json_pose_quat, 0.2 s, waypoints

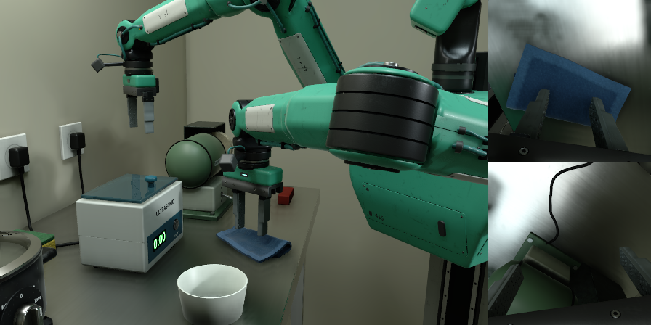R 491 -519 204, 0 0 -100, 0 -100 0, 110. L 392 -167 44, 1 0 -100, 34 -94 1, 46. Camera 820 517 351, -50 -84 -22, -86 51 1
{"right": {"position": [0.491, -0.519, 0.204], "rotation": [0.001, -1.000, 0.000, 0.001], "gripper": 0.110}, "left": {"position": [0.392, -0.167, 0.044], "rotation": [0.003, 0.985, 0.175, 0.003], "gripper": 0.046}}

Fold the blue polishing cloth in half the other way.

{"right": {"position": [0.491, -0.518, 0.204], "rotation": [0.000, -1.000, 0.000, 0.001]}, "left": {"position": [0.393, -0.167, 0.045], "rotation": [0.002, 0.987, 0.162, 0.003]}}
